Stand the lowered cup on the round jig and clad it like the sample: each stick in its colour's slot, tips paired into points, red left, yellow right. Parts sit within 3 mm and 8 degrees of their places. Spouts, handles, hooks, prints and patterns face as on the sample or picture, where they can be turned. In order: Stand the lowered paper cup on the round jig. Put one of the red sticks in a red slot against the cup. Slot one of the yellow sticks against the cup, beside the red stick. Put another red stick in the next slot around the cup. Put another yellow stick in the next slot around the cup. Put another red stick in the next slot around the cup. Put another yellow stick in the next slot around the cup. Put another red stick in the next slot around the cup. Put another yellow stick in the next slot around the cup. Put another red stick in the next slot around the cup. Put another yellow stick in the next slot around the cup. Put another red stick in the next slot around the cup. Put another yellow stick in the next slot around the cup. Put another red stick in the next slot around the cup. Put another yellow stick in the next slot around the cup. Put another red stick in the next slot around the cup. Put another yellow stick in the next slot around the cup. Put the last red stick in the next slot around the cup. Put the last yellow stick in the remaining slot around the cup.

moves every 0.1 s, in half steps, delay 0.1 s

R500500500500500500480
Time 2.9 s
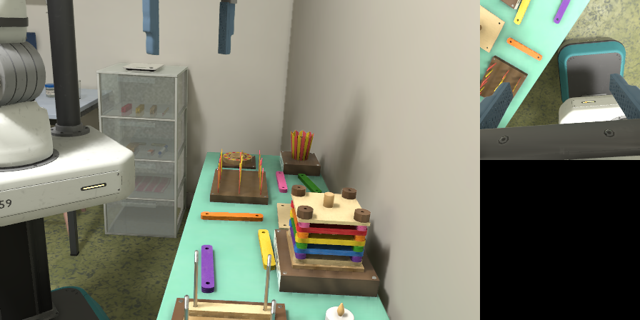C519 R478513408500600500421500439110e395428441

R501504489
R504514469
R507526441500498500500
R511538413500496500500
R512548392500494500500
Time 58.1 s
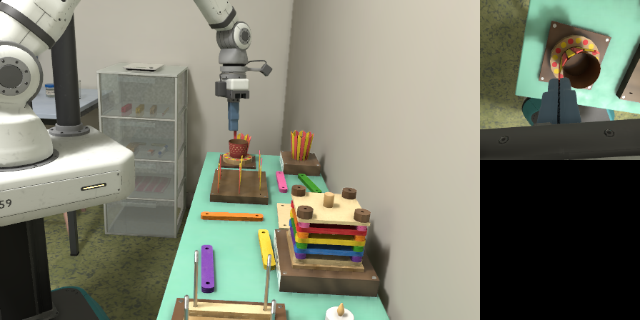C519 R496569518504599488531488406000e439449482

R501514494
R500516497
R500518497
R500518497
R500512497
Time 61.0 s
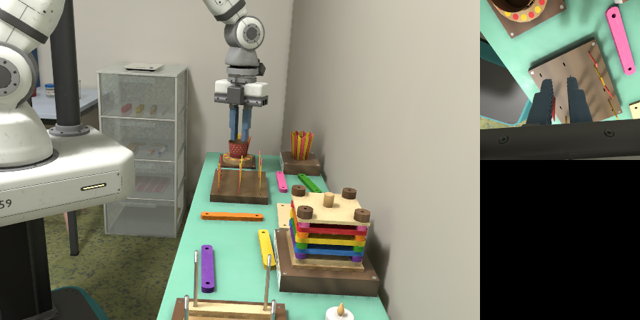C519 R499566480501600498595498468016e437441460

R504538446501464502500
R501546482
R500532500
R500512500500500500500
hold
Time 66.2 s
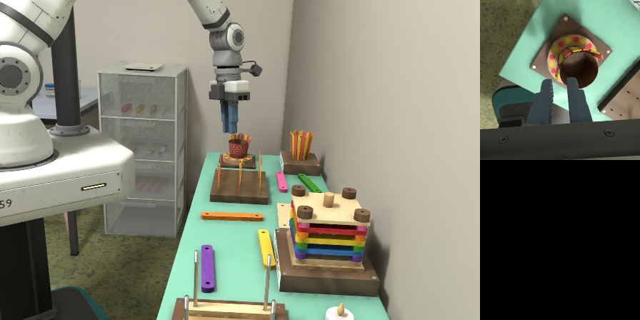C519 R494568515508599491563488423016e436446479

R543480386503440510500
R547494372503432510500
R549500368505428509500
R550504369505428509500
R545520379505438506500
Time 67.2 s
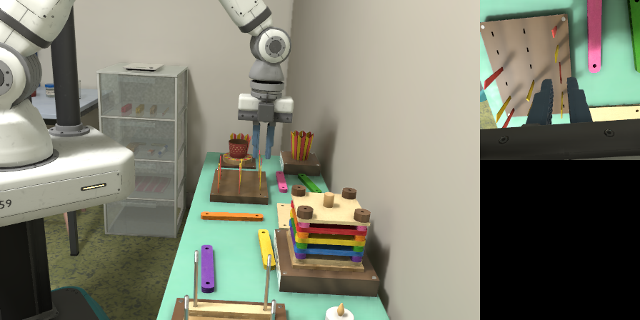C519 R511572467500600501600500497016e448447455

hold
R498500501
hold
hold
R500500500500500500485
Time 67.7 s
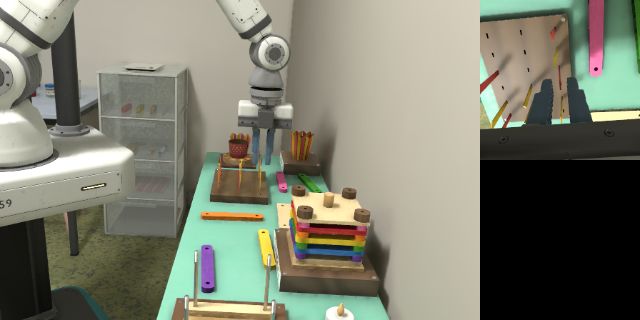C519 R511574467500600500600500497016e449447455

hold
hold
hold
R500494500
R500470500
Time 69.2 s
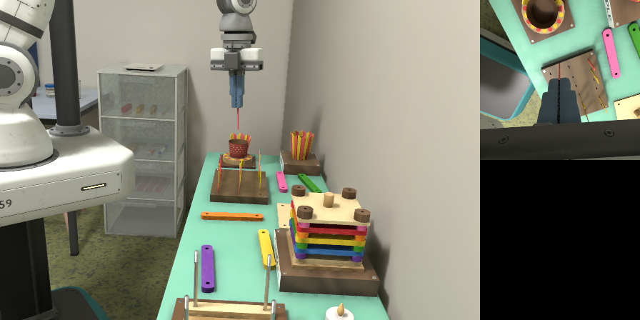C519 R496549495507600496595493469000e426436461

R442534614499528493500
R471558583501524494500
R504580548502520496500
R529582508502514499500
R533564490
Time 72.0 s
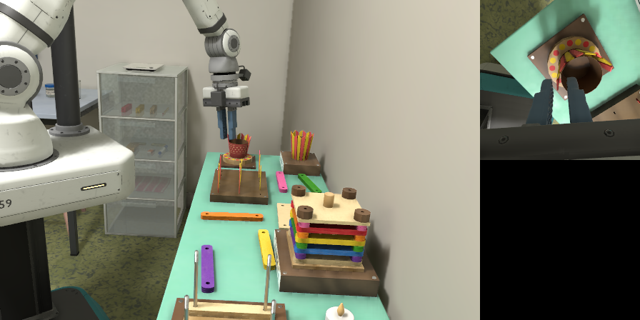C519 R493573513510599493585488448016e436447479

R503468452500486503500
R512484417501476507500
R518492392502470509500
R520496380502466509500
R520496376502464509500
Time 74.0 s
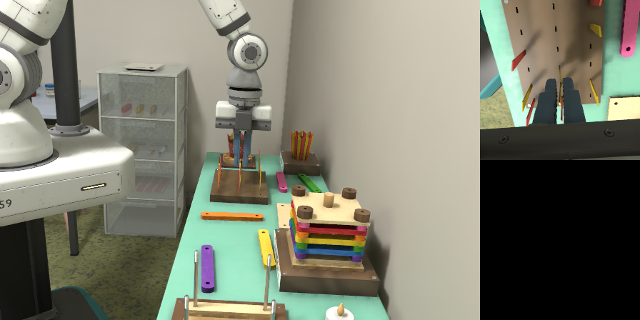C519 R500574461500600500600500497002e442443452

R500496500
R500476500
R500452503
R495442519500502500500
R488450543499504498500
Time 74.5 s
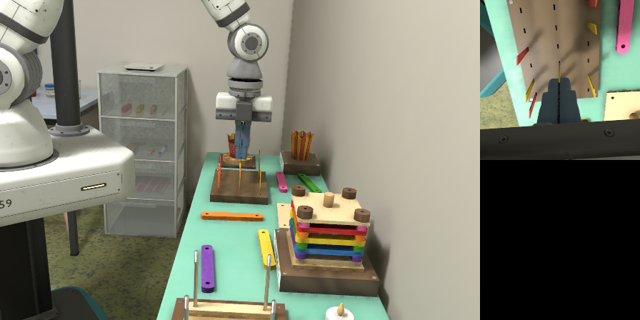C519 R500568462500600500600500497000e439441452

R478472576499508496500
R468494601499510493500
R464506617498512491500
R464508620498512491500
R464508620500512490500
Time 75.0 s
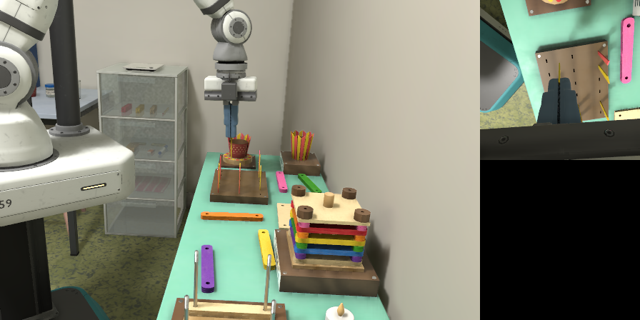C519 R494564484506600498599494489000e431438459

R464508617501510492500
R472510608502510493500
R486514592501510494500
R510520555
R527522522
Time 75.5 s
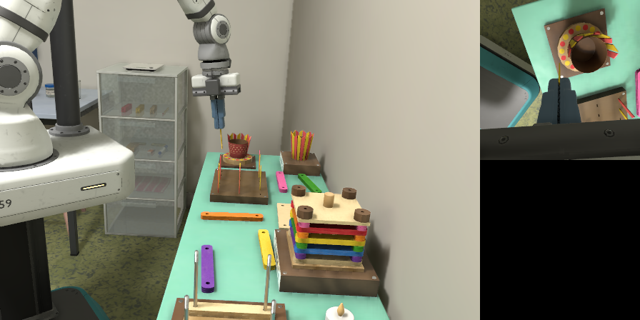C519 R487566510512599497597488480000e429440472

R526516500
R512506499
hold
hold
hold
R503504498
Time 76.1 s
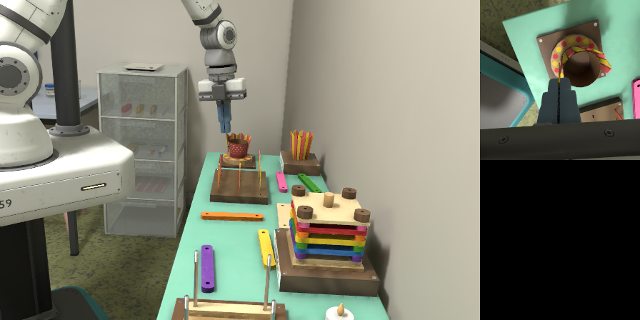C519 R491569511512599497597488480000e433443475

R506508498
R507514499
R504516499
R502518499
R502518499
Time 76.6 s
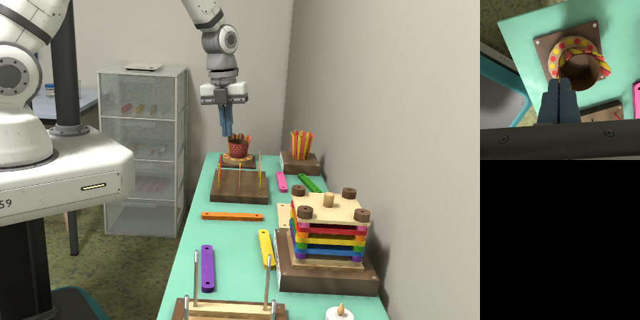C519 R492572511512599497597488480000e435444476

hold
R502504499
hold
hold
R500502500500500500515
hold
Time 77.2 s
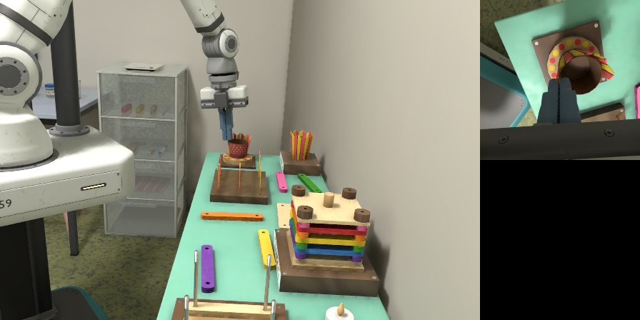C519 R493574511512599498597488480000e436445477

hold
hold
R498486501
R496464501
R494454479500498500500
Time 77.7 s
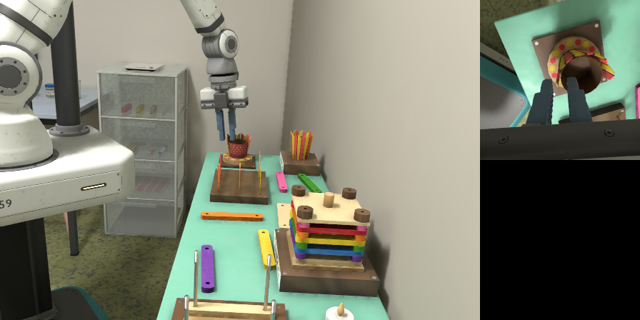C519 R492573511512599497597488480016e436445477

R494468444501494504500
R494486408502490509500
R494494385500486510500
R493494374500486510500
R495494370501486512500
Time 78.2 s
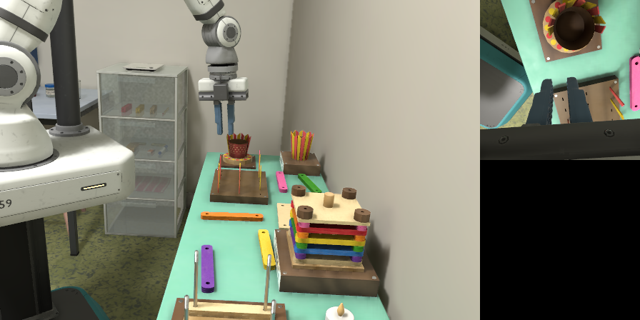C519 R491566495508600499599492486016e431439466

R496502381500486510500
R495516402499488508500
R495530435499492506500
R498542468
R501540492
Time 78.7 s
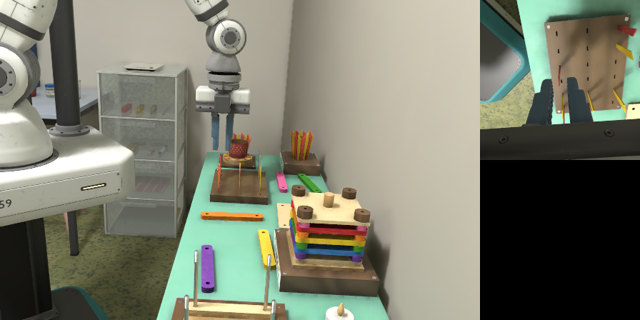C519 R489569469500600501600500497016e433438454

hold
hold
hold
R500500500
R500500500500500500485
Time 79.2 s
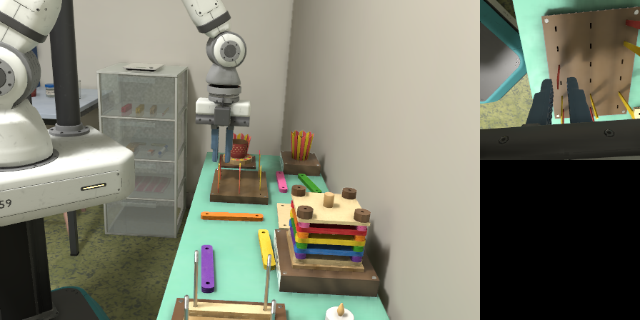C519 R490574468500600500600500497016e436440455

hold
hold
hold
hold
hold
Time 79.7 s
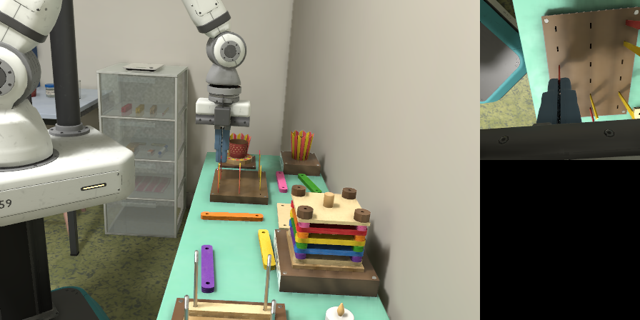C519 R490574468500600500600500497001e437440455

R500496500
R500476500
R500454503
R496444518500498497500
R494450541499494496500
R492472575499490493500
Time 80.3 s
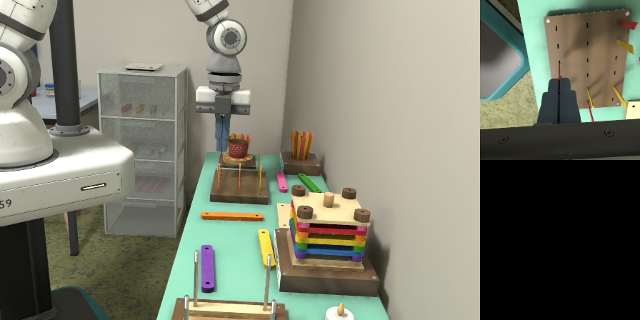C519 R489567469501600500600499497000e431437454

R490496601501486492500
R487510617503486490500
R487510619501486489500
R493512615501486489500
R504516603501488492500
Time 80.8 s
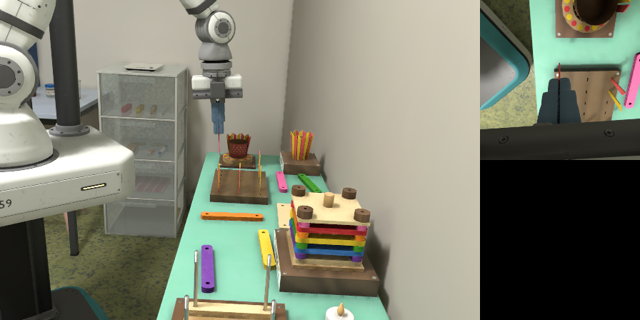C519 R487564493508600501599492508000e427437463

R521522570502492496500
R534524537
R527516512502498499500
R512506503
hold
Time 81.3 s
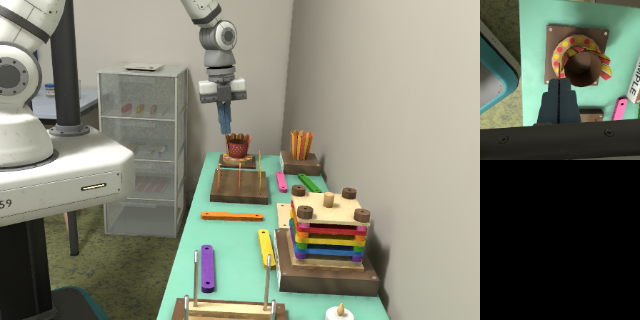C519 R492569509512599502598488514000e433442473

hold
hold
R503504498
R506510498
R506514498
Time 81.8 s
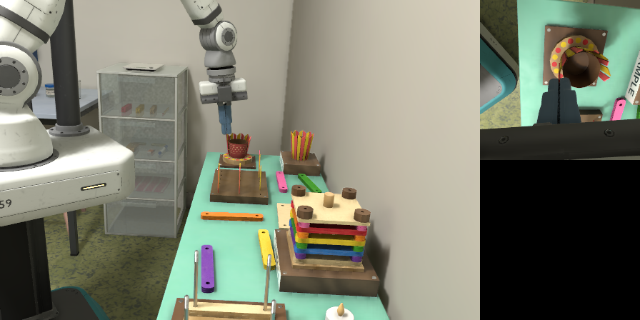C519 R492569509513599502598487515000e433442473

R504516499
R503518500
R503518500
hold
R500504500
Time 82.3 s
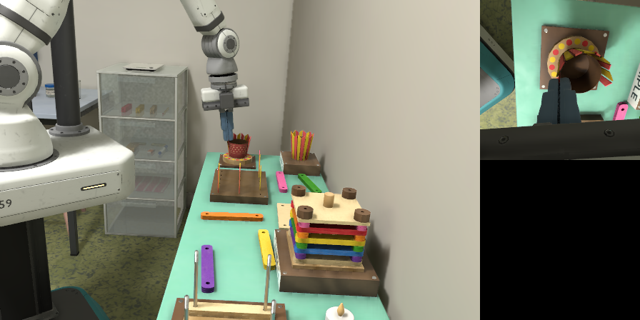C519 R493573509513599502598487515000e436444474

hold
hold
R500500500
hold
hold
hold
R500500500500500500515
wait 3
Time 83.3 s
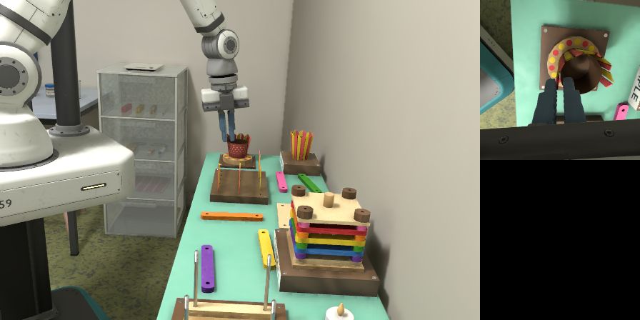C519 R493574509513599502598487515012e436444474

R500492500
R496472498
R496458485500502500500
R503466455500504503500
R510482421499508506500
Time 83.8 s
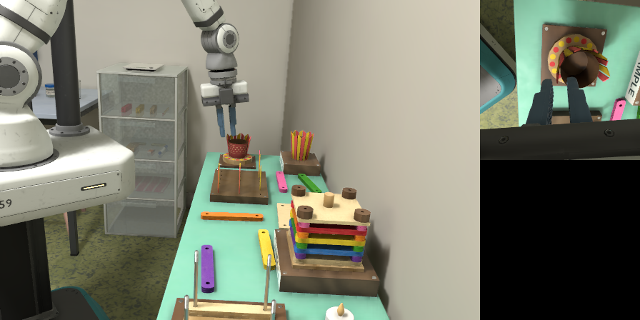C519 R492569508513599502598487514016e433442472

R516492394499510508500
R516494381500512510500
R520496376500512510500
R520498376499512508500
R518496374498512507500
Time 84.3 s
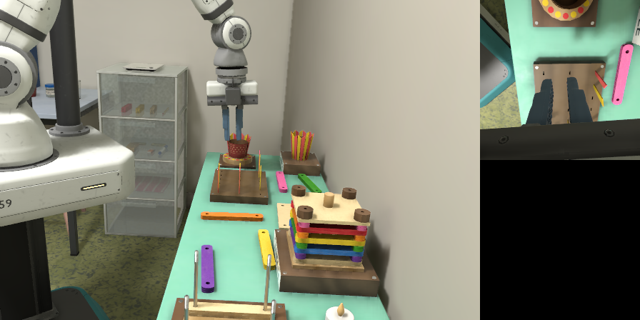C519 R496566482506600502600494506016e434439460

R517500382498512507500
R516514404498508507500
R511530433498506504500
R504542466
R500538490498500501500
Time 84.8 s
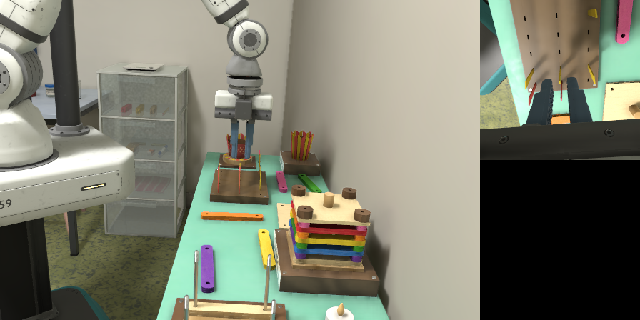C519 R500569456500600501600500497016e438440449

R500524500
R501508502
hold
hold
R500500500500500500485
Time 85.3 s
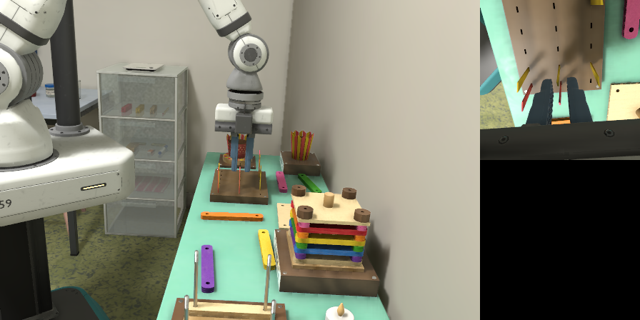C519 R500574455500600500600500497016e442443449

hold
hold
hold
R500498500
R500476500
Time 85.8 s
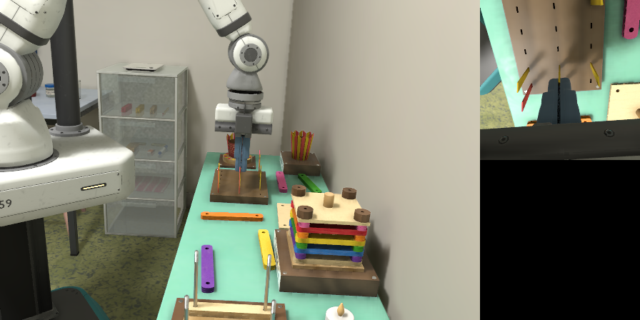C519 R500574455500600500600500497001e442443449

R500448503
R494438525500494497500
R486452554502484496500
R476478590502472493500
R469496613504462492500
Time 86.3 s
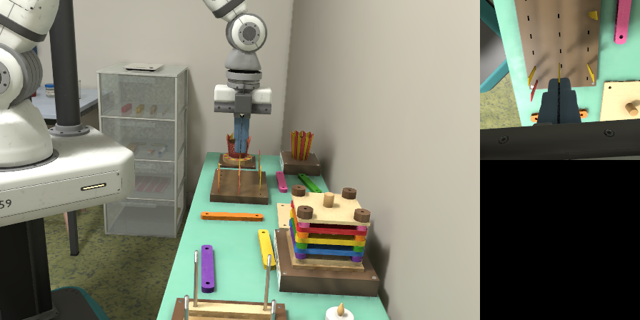C519 R499564460501600501600499502000e434438450

R466508628503458490500
R465510631503458490500
R467512630503458490500
R474512627503462490500
R498518601502474493500
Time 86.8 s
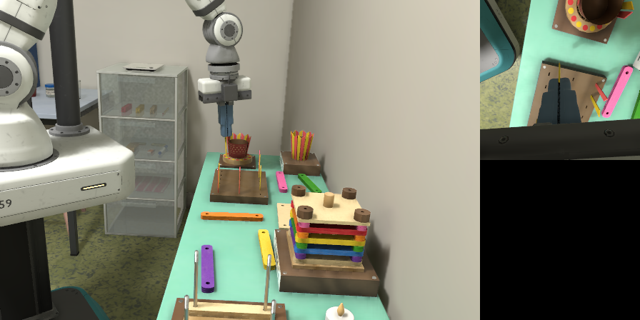C519 R491565490509600504593491536000e429438462

R521526570502486496500
R527522535
hold
hold
hold
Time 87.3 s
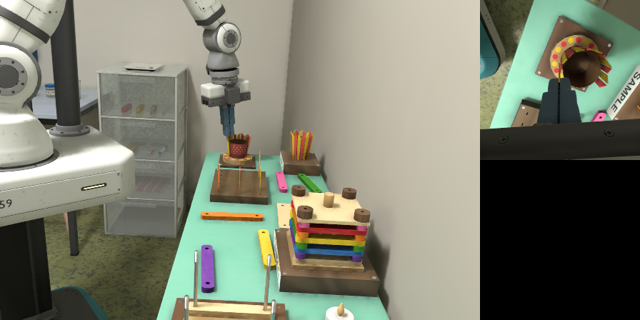C519 R493569506511599506587487547000e433442470

R502500499
hold
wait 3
R504504499
R507508502
R507514502
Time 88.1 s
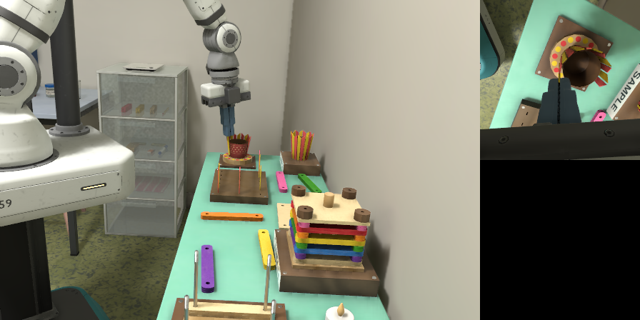C519 R493569506511599506587487547000e434442470

R504516502
R503518500
R503516500
R503510500
hold
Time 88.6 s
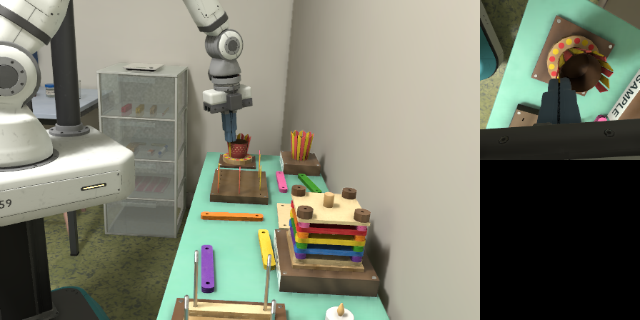C519 R494573506511599506587487547000e437444472

R500502500
hold
hold
R500502500500500500515
hold
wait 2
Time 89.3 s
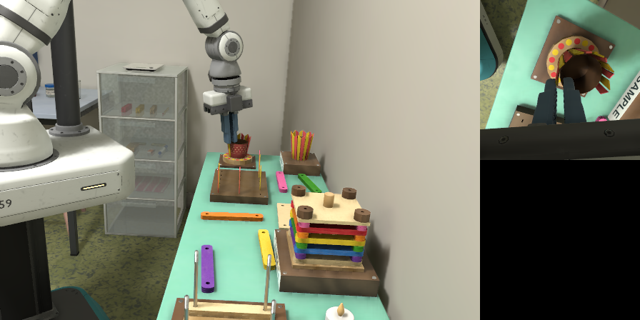C519 R495574506511599506587487547012e437444472

R499486498
R496464498
R494456477500506503500
R492468441501514504500
R492486405499524506500
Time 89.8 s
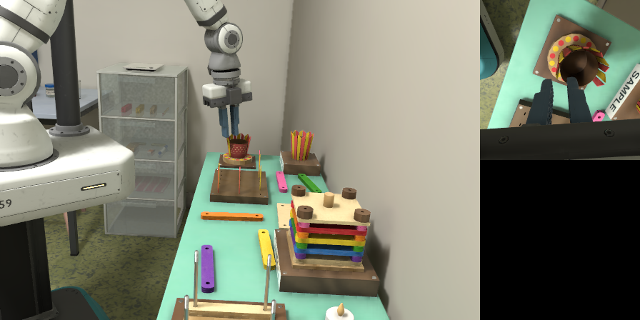C519 R494569505511599506588488546016e434442470

R490494383499532508500
R490494373497534510500
R491496368497536510500
R491496368496536508500
R490496371496536508500
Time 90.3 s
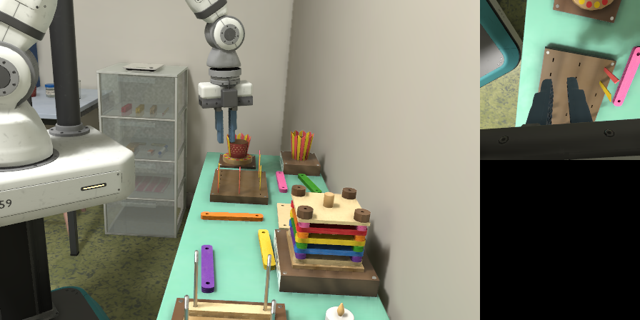C519 R491566477505600504597494522016e430437456

R490502381496532508500
R492514399497526505500
R495530432495516504500
R497544467
R499540493
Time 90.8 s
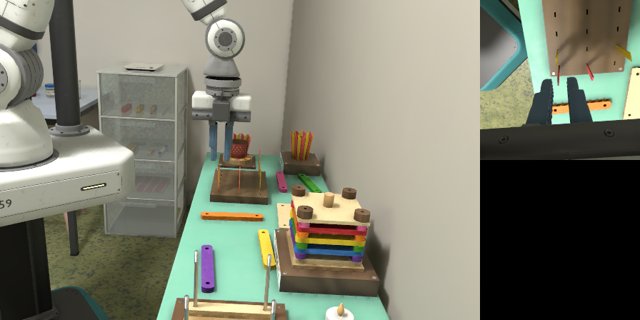C519 R489568450500600501600500498016e432437446

R500522500
hold
R500500500
hold
hold
hold
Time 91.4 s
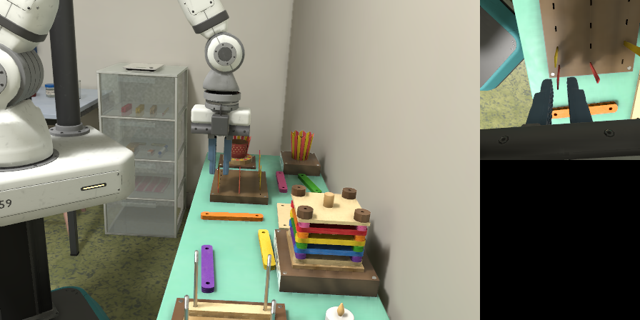C519 R489574449500600500600500497016e436439446

R500500500500500500485
hold
hold
hold
R500482500
R500452500
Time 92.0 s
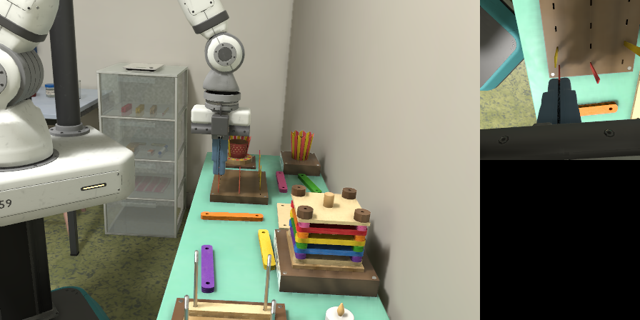C519 R489574449500600500600500497001e436439446

R501416502502494499500
R502386506503484498500
R502390529503470498500
R502424567503454495500
R502476603503444495500
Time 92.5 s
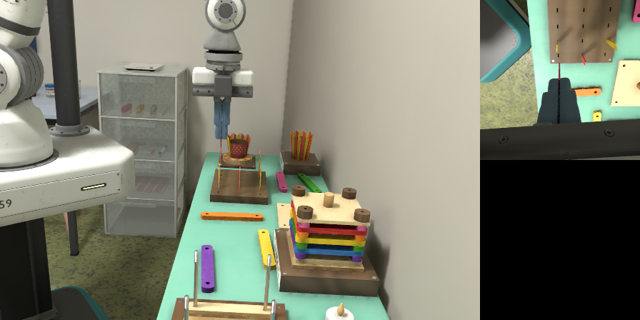C519 R489553451502600501600498508000e420432445

R504516622505442493500
R504540629505444494500
R505548633504444492500
R507550632504444492500
R511554628504450492500
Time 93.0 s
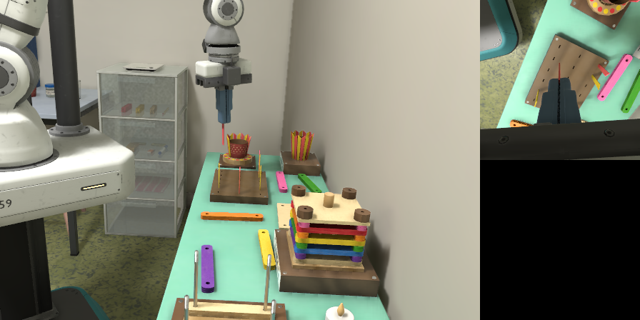C519 R490555480506600506584492553000e423434455

R518558608504462492500
R524558580502480496500
R523544546502492499500
R515524519
hold
